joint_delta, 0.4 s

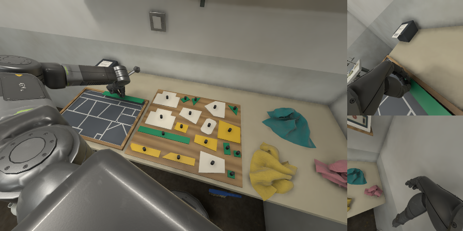R joints 159 58 -104 75 -94 115 -145, 349 -462 623, 0 0 -100, 87 -50 0, 96, tips 15 -12 123, 21 106 124, 4 106 125, -13 107 122, -28 104 102. L joints 85 81 -113 92 47 -71 111, 376 616 50, 0 3 -100, -14 -99 -3, 4, tips 16 -37 124, 24 -58 126, 7 -54 125, -10 -43 56, -22 -42 50. Torso joints 367. Base. Head 33 52. Camera 55 42 602, 51 33 -79, 55 -84 0

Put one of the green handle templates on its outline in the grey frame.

R500500500499500500499500 L522498468503497505513496t501491497i498508497m499502499r500500500l501501501 B500500500
